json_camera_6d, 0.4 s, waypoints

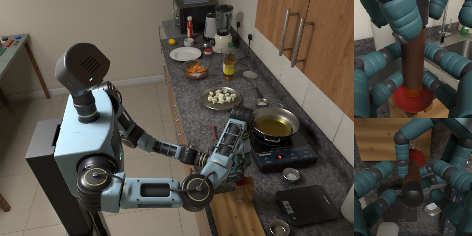R 231 166 1062, 7 78 62, -15 -61 78, 40, tips 19 -28 131, 19 28 131, -19 28 131, -19 -28 131. L 249 211 1102, 90 23 -37, -43 58 -69, 16, tips 19 16 130, 19 -17 130, -19 -16 130, -19 17 130. Base. Camera 1082, -6 -78 -62
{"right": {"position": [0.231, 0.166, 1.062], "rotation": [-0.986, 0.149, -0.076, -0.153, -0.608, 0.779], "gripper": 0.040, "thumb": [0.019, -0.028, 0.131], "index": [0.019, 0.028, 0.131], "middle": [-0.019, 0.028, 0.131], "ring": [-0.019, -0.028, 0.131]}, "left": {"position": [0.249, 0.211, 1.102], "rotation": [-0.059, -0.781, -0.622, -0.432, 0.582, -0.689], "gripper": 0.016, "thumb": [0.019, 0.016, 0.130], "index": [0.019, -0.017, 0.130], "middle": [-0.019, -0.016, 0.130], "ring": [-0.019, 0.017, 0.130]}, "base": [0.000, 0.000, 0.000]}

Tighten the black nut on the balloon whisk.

{"right": {"position": [0.244, 0.175, 1.050], "rotation": [-0.296, 0.613, -0.733, -0.953, -0.139, 0.268], "gripper": 0.040, "thumb": [0.019, -0.028, 0.131], "index": [0.019, 0.027, 0.131], "middle": [-0.019, 0.027, 0.131], "ring": [-0.019, -0.028, 0.131]}, "left": {"position": [0.249, 0.211, 1.103], "rotation": [-0.057, -0.781, -0.622, -0.429, 0.581, -0.691], "gripper": 0.001, "thumb": [0.019, -0.006, 0.120], "index": [0.019, 0.017, 0.109], "middle": [-0.019, 0.019, 0.109], "ring": [-0.019, -0.017, 0.110]}, "base": [0.000, 0.000, 0.000]}
